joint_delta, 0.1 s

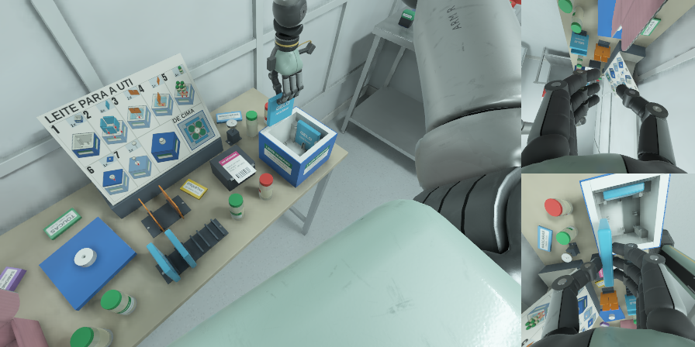R joints 112 41 -133 67 -70 26 -71, 618 -427 289, -2 1 -100, -99 -10 1, 11, tips 0 -16 144, 23 13 146, 0 13 146, -23 12 147. L joints 43 103 -43 101 -60 48 -48, 442 461 411, 30 -64 -70, 91 42 0, 24, tips 0 21 145, 23 -20 146, 0 -20 146, -23 -20 146. Torso joints 921. Base. Camera 116 -37 786, 48 -30 -82, -53 -85 0

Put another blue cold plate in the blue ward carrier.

R466495511436498500399489t500524488i500487494m500487495r500484493 L500501499500500501500501t500500500i500500500m500500500r500500500 B500500500
